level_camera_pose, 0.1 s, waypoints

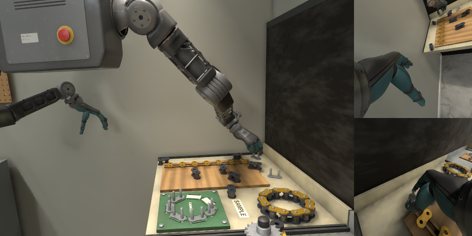R 359 391 1113, 36 91 23, 52 0 -85, 22, tips 15 21 124, 15 72 126, 7 44 68, -10 41 60. L -410 247 1131, 1 100 -1, -80 0 -61, 96, tips 15 12 123, 21 -106 124, 4 -106 125, -13 -107 122. Base. Camera 456, -1 18 98, 100 5 0
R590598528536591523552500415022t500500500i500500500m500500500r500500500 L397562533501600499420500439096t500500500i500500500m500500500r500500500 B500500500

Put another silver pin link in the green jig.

R587591526536591522552500415008t501512498i501489497m500500497r500500498 L397562533501600500421501438096
